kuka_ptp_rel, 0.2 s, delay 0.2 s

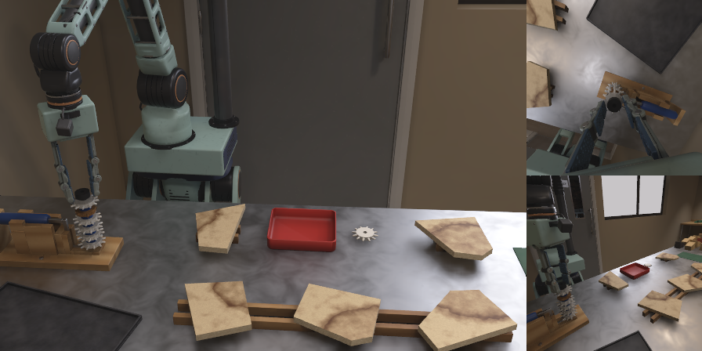R joints 10 13 5 102 -2 65 -41, 478 -44 173, 1 -1 -100, 60 -80 1, 38. Torso joints 301. Camera 1420 468 743, -87 -13 -48, -14 99 -2

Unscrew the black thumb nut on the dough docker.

PTP_REL {A1 -2.28, A2 -0.08, A3 -2.77, A4 0.07, A5 0.81, A6 -0.04, A7 21.81}
